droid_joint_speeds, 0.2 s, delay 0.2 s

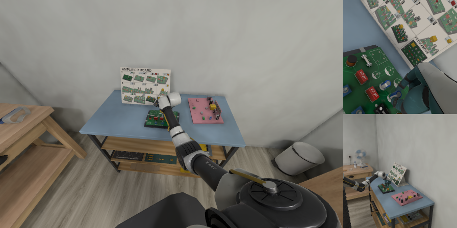R joints 43 5 67 1 -71 5, 657 -286 60, -1 -1 -100, 99 -12 -1, 4, tips 16 33 124, 16 58 126, 7 45 63, -10 43 56, -22 42 51. Torso joints 349. Base. Head -26 41. Camera 86 -40 636, 65 -33 -68, -43 -90 1

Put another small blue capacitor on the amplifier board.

[-0.01, 0.02, 0.01, 0.04, 0.02, -0.02, 1.00, 0.000, 0.000, 0.000, 0.000, 0.000, 0.000, 0.000, 0.000, 0.000, 0.000, 0.000, 0.000, 0.000, 0.000, 0.000, 0.000, 0.000, 0.000, 0.00, 0.00, 0.00]
